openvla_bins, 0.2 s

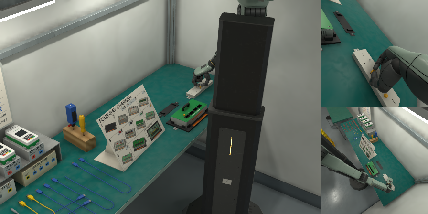R 262 -137 2847, -2 85 53, -99 -8 10, 0, tips 22 42 129, 25 66 131, 8 52 80, -14 49 71. Base. Camera 1428, 0 -85 -53

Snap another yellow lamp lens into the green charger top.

127 116 118 128 126 128 0 128 128 128 128 128 128 128 129 127 128 129 127 128 128 128
